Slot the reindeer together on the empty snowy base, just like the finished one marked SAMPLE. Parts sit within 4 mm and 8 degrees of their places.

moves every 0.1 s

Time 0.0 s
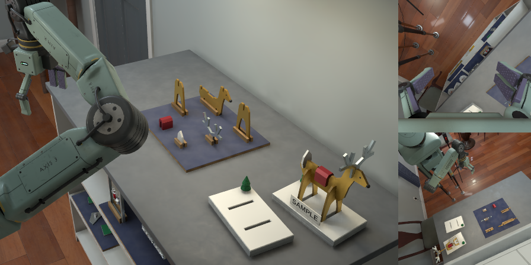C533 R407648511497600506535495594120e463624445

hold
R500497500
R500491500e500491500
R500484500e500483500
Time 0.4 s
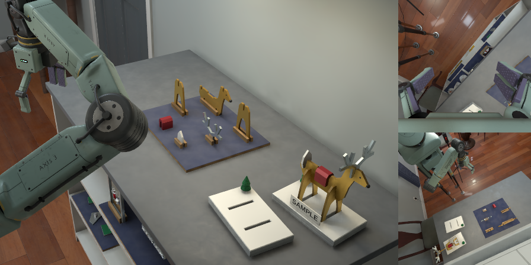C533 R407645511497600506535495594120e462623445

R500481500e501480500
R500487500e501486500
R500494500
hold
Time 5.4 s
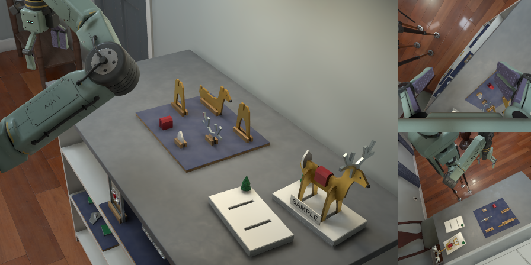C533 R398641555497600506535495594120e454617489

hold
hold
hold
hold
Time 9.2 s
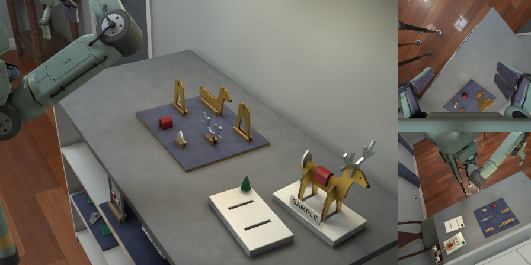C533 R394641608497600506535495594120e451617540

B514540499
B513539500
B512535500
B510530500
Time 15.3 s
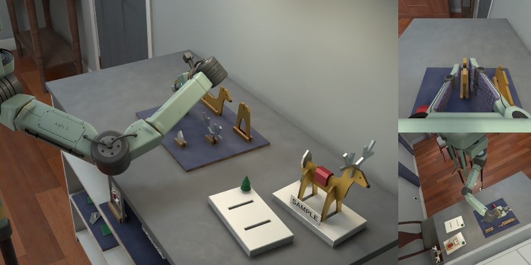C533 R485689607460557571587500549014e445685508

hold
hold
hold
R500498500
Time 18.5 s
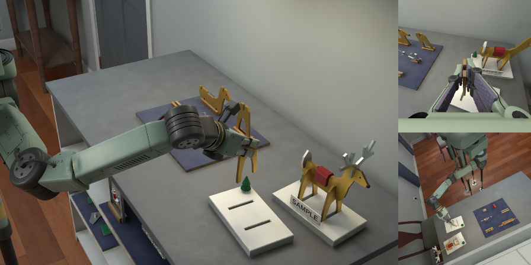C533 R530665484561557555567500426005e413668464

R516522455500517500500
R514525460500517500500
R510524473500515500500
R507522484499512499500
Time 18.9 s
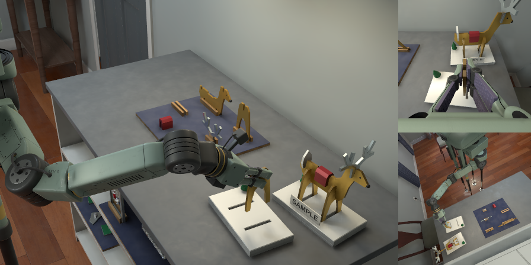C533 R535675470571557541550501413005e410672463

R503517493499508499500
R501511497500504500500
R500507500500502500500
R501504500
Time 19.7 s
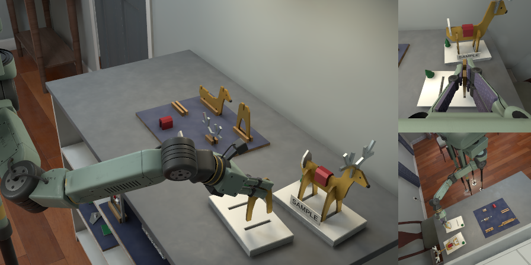C533 R536679468574557536543500410005e407676462

R501509501499501502500
R501517501499501504500
R501519501
R500515500
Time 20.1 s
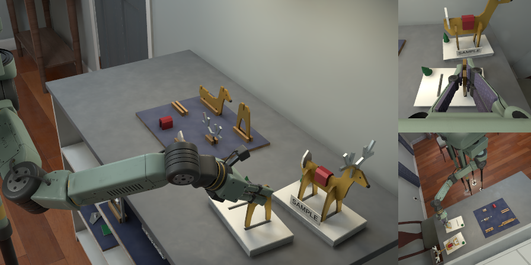C533 R536686469572560534543501410005e408677463

R500511500
R500510500
R500512499
R500513499
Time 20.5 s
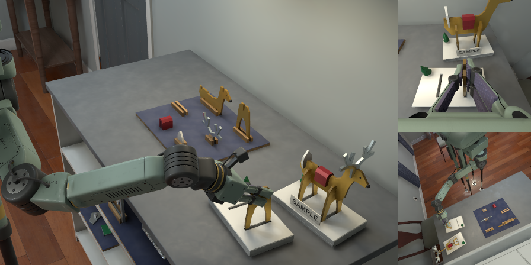C533 R536686469573558535543500410006e407678463

hold
hold
R501507499
R501502499499500502500
R501499499499500501500
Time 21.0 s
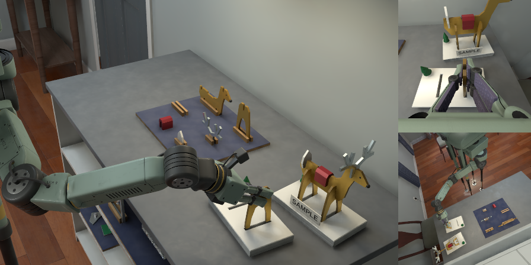C533 R537686469573559535543500410005e407678463

R500497499
R500496499
R500495500
hold
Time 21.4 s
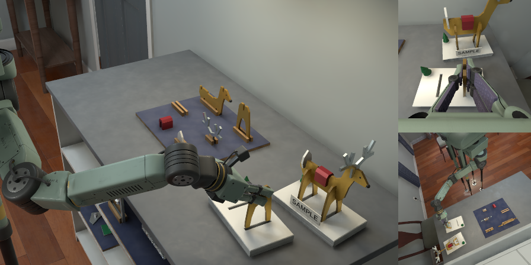C533 R537685468573559534543500410005e408677463

hold
hold
R500503500501501499500
R500505499501501498500
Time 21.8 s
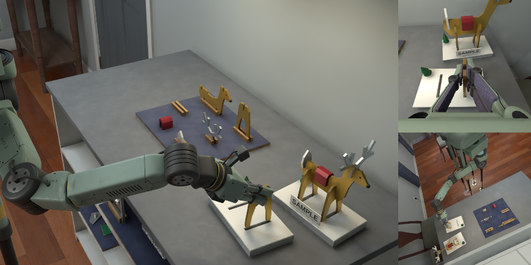C533 R537685468574559534542500409005e407677463

R500508499
R500508500
R500508501
R500507500
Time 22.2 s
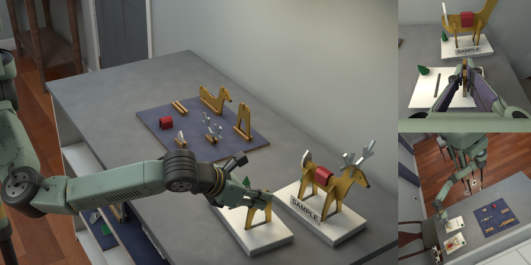C533 R537688468574558534542500409005e406680463

R500504500
R500502500
hold
hold
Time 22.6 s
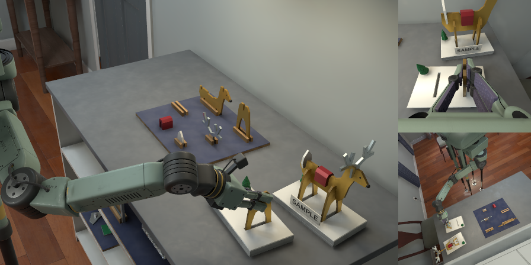C533 R537689468574558534542500409005e406681463

hold
R500500501500500500536
hold
hold
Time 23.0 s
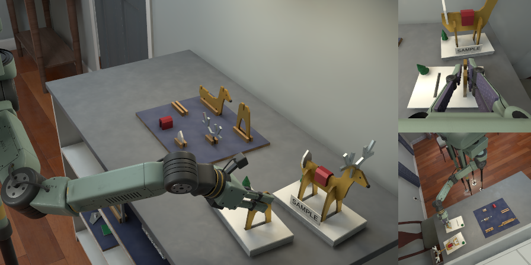C533 R537689468574558534542500409016e406681463

hold
hold
hold
hold
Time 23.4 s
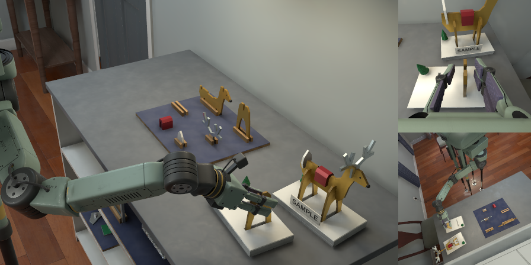C533 R537689468574558534542500409042e406681463

hold
R499499499
R497492498
R494483497
R491476497
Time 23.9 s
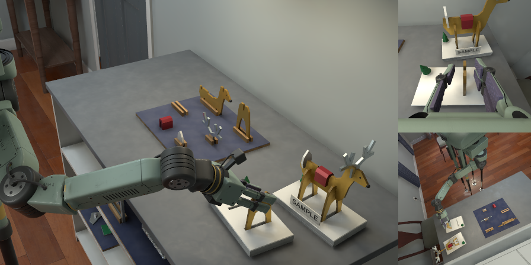C533 R535685468574558534542500409042e406679462

R490476496
R491476495500501500500
R492478497500502500500
R494482505500508501500
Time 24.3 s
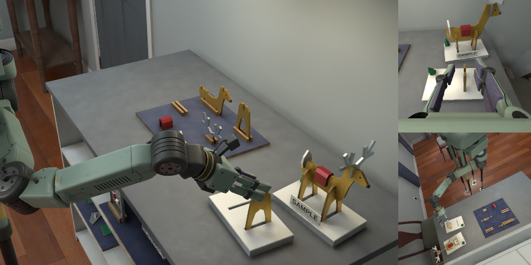C533 R531675466575558532539500408042e403675460

R496487514499513501500
R498489527500516501500
R499491537500518501500
R499492544500519502500
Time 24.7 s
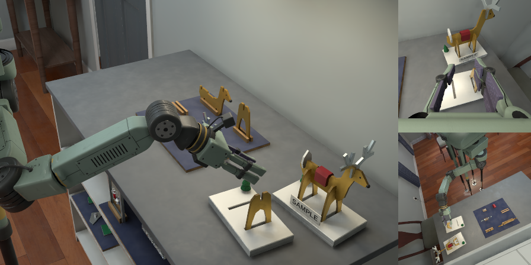C533 R530671478579559513516499401042e399670457

R499494549500519502500
R500495552500518502500
R501497553501517501500
R501497554501517502500
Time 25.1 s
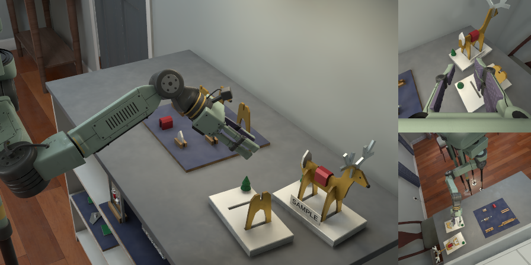C533 R530669500579561492490500400042e407662460

R501498554501517502500
R501499553500516502500
R502500553500516501500
R502500554501517501500
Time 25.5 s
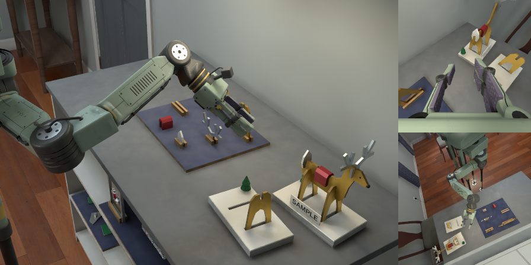C533 R530669522573563474467500406042e423655472

R501500554501517502500
R501501553501516502500
R501502554501516501500e536478555
R502504554501517501500e530467560
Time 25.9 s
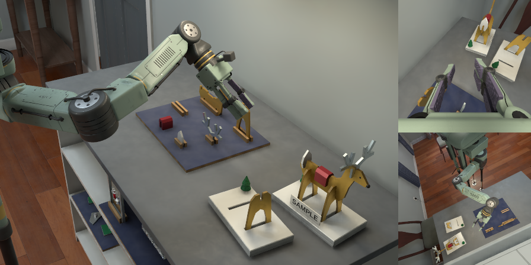C533 R531669545564565459446500416042e440648493

R502502554501518501500e527468567
R501504551501518502500e522479568
R501506548501518502500e517488568
R502507541501518501500e513495566
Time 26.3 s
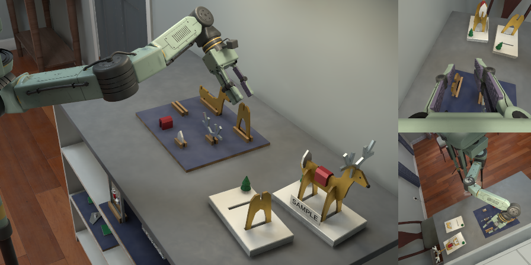C533 R531671565549567444425500434042e450638521

R502508535501517501500e507498560
R501508522501513501500e503500543
R501506513501510500500
R501504505501506500500
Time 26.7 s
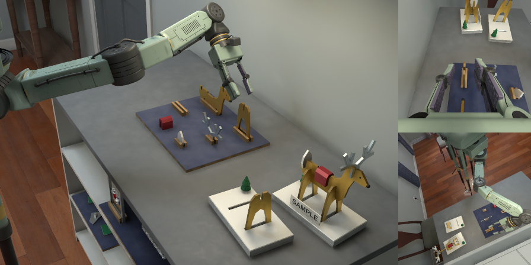C533 R532674574538568437414500449042e452638542

R500503502501504500500
R500502500
R500502500500501500500
hold
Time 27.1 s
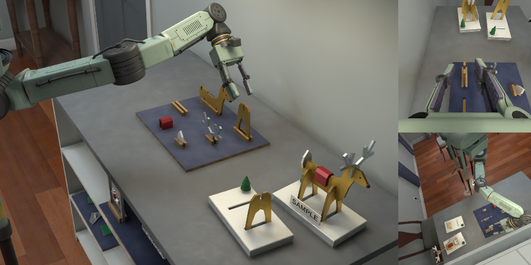C533 R532675574536568436413500451042e452639544

hold
hold
R502509497500500500482e500500498
R504519493e500500495
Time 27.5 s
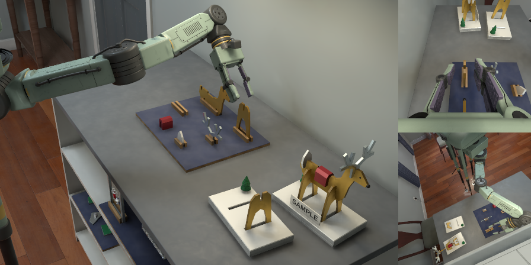C533 R532677573536568436413500451040e452639544

R505526491e501505493
R505527491
R504524493
R503519494
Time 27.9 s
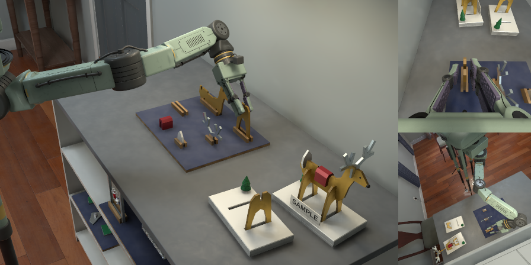C533 R534688570536568436413500451024e453642542

R502511496
R501506498
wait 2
R500500500
hold
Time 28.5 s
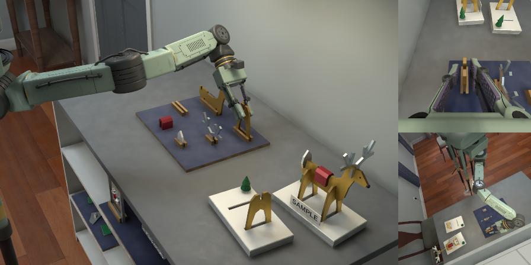C533 R535690569536568436413500451024e453644541

R500500500500500499476
hold
hold
hold
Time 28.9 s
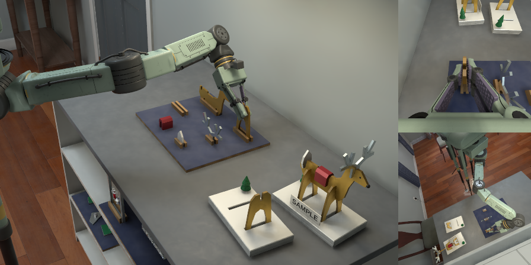C533 R535690569536568436413501451006e453644540

hold
hold
hold
hold
R500498500
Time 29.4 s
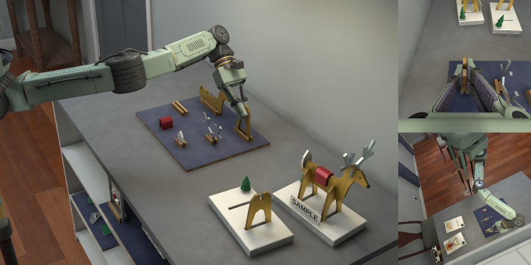C533 R535690569536568436413501451006e453644540

R500490500
R500481500500499500500
R500475496500494501500
R500473490500488500500
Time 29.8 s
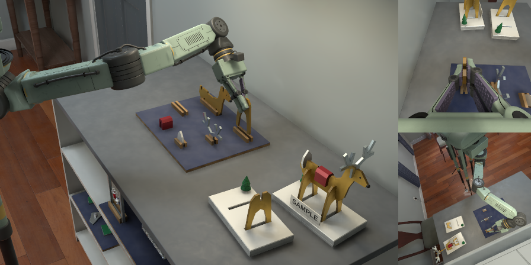C533 R535682568539568438416500446006e452640539

R499473480500483500500
R498475472500481500500
R497480465500481501500
R497484461500481501500
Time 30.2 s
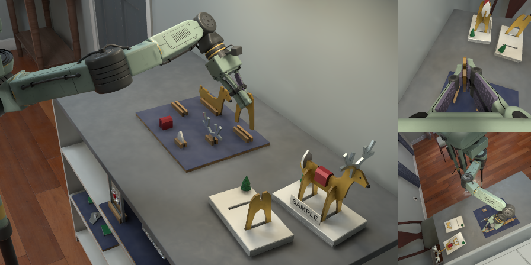C533 R534673556554568451433500426006e447631518

R497487458500480500500
R496488455500480500500e471507435
R496491452500480501500e469516437
R497494452500481501500e463512442
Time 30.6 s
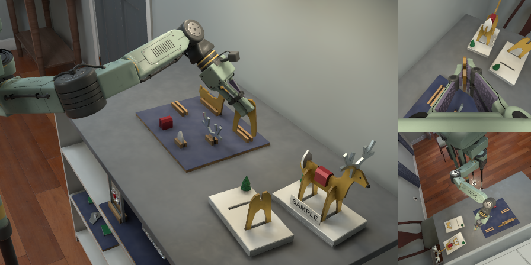C533 R532668537566568468457500410006e435632492

R496496452500481500500
R495497452500480500500
R496500452501480500500
R496502452501480500500
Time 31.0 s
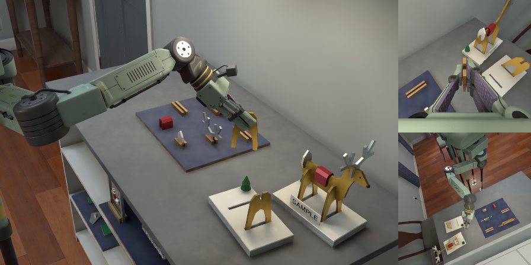C533 R531667518572568489484500401006e418637472

R496504453500480500500
R495505454500480500500
R495508456500480500500
R496511460500480500500
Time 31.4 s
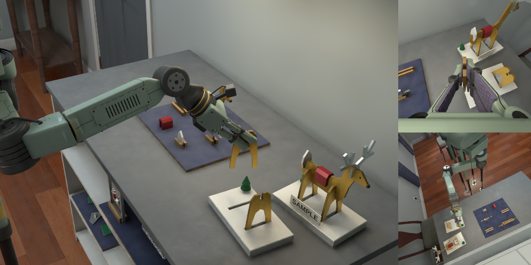C533 R529670499572568510513500401006e404647460

R497515463499480500500
R497516470499481500500
R497517479499484500500
R498516487500488500500
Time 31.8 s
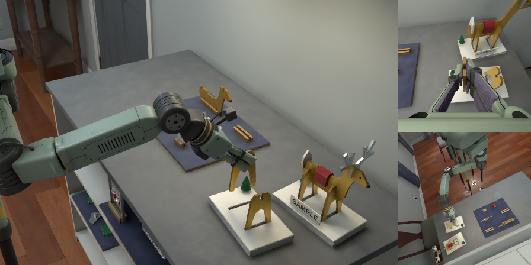C533 R528676488568568527537500407006e400658457

R499513494500492500500
R500509497500495500500
R500504499499497500500
R500502500
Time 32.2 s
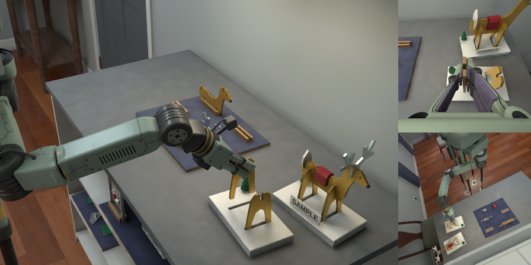C533 R528680486566568531543500410006e401662457

R500501501
hold
hold
hold
R500509499
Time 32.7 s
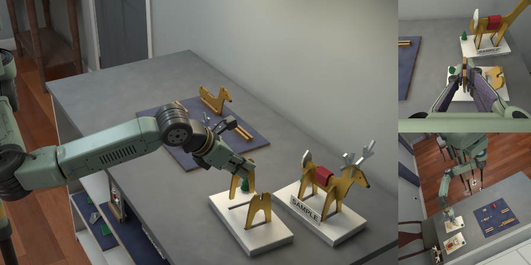C533 R528680487566568531543499410006e401662458

R500518498501500500500
R500521499
R500517499
R500513500
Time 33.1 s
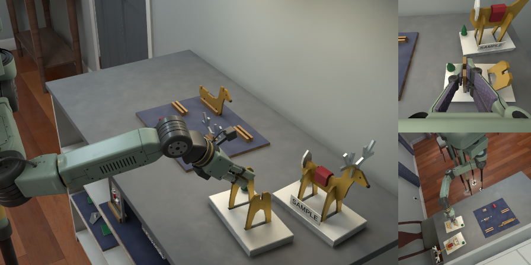C533 R528687486566568532543500410006e400666457

R500510500
R500507501
R500505500
hold
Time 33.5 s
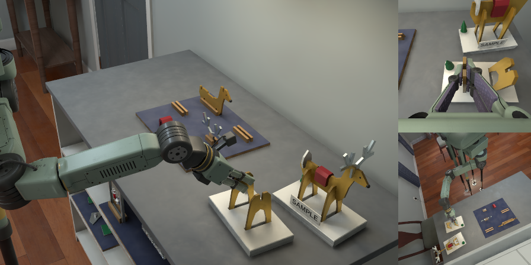C533 R528690486566568532543500410006e400668457

hold
R500501501500500500536
hold
hold
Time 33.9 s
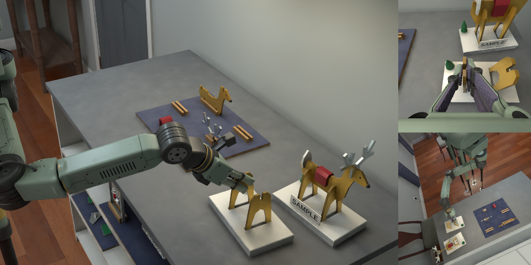C533 R528691486566568532543500410010e399668457

hold
hold
hold
hold
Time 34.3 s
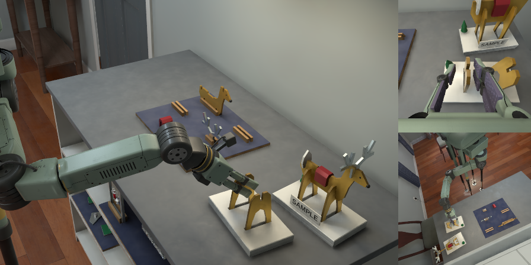C533 R528691486566568532543500410042e399668457

hold
R499498499
R497491498
R494482497
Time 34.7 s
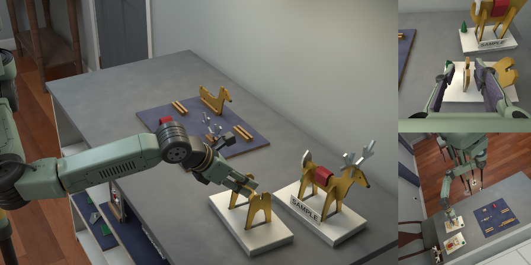C533 R527689486566568532543500410042e399668457

R492475497
R492473496
R492473497500501500500
R493475499500503500500
